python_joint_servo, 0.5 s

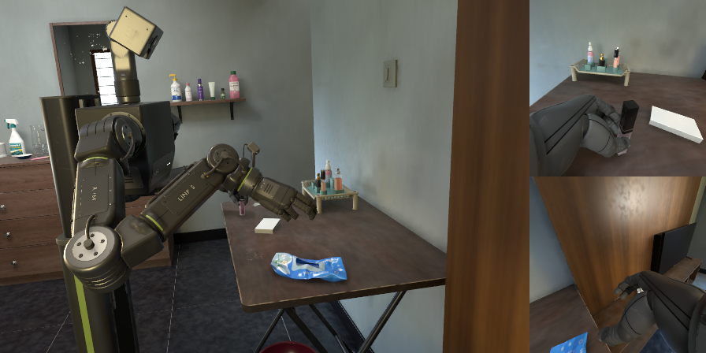R joints 11 53 -10 136 26 -78 102, 496 -253 982, 50 50 -71, 71 -71 0, 56, tips 13 5 104, 20 74 105, 5 73 105, -8 34 55, -18 33 50. L joints -43 14 46 124 79 -55 8, 292 382 819, 36 -63 -69, -87 -49 0, 12, tips 13 -25 105, 20 -50 106, 5 -50 105, -9 -34 54, -18 -33 48. Torso joints 692. Base. Camera 472 -1096 1252, -6 97 -22, 100 4 -6
right.servo_j([0.196, 0.926, -0.166, 2.380, 0.459, -1.358, 1.778])
right.gripper.move(0.056)
right.move_thumb(0.013, 0.005, 0.104)
right.move_index(0.020, 0.074, 0.105)
right.move_middle(0.005, 0.073, 0.105)
right.move_ring(-0.008, 0.034, 0.055)
right.move_little(-0.018, 0.033, 0.050)
left.servo_j([-0.752, 0.253, 0.798, 2.161, 1.384, -0.959, 0.143])
left.gripper.move(0.012)
left.move_thumb(0.013, -0.025, 0.105)
left.move_index(0.020, -0.050, 0.106)
left.move_middle(0.005, -0.050, 0.105)
left.move_ring(-0.009, -0.034, 0.054)
left.move_little(-0.018, -0.033, 0.048)
torso.move(0.692)
base.move(0.000, 0.000, 0.000)

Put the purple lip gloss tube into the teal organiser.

right.move_thumb(0.013, 0.004, 0.105)
right.move_little(-0.017, 0.033, 0.049)
left.servo_j([-0.561, 0.338, 0.813, 2.159, 1.083, -0.953, 0.639])
left.gripper.move(0.000)
left.move_thumb(0.014, -0.038, 0.101)
left.move_index(0.019, -0.044, 0.104)
left.move_middle(0.005, -0.043, 0.103)
left.move_ring(-0.009, -0.034, 0.051)
left.move_little(-0.017, -0.033, 0.045)
